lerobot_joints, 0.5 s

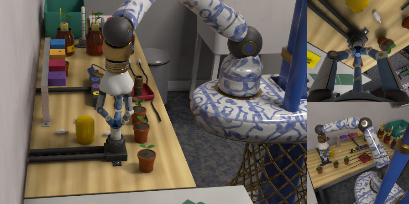R joints 6 47 57 84 -40 71 -135, 518 255 113, 0 1 -100, -98 -18 0, 11, tips 0 -14 146, 12 7 146, -11 6 145. Torso joints 466. Camera 691 1384 761, -21 -86 -46, -98 21 5
{"j1.pos": 5.5, "j2.pos": 46.9, "j3.pos": 56.8, "j4.pos": 83.5, "j5.pos": -39.9, "j6.pos": 71.0, "j7.pos": -134.9, "grip.pos": 8, "thumb_x.pos": 0.0, "thumb_y.pos": -13.9, "thumb_z.pos": 145.9, "index_x.pos": 12.0, "index_y.pos": 7.0, "index_z.pos": 145.6, "middle_x.pos": -11.1, "middle_y.pos": 6.4, "middle_z.pos": 145.4, "t1.pos": 466.3}

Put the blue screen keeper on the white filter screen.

{"j1.pos": 5.3, "j2.pos": 47.3, "j3.pos": 56.5, "j4.pos": 83.5, "j5.pos": -40.2, "j6.pos": 70.6, "j7.pos": -134.9, "grip.pos": 0, "thumb_x.pos": 0.0, "thumb_y.pos": -6.6, "thumb_z.pos": 142.5, "index_x.pos": 2.9, "index_y.pos": 1.6, "index_z.pos": 140.5, "middle_x.pos": -1.3, "middle_y.pos": 1.2, "middle_z.pos": 140.3, "t1.pos": 466.2}
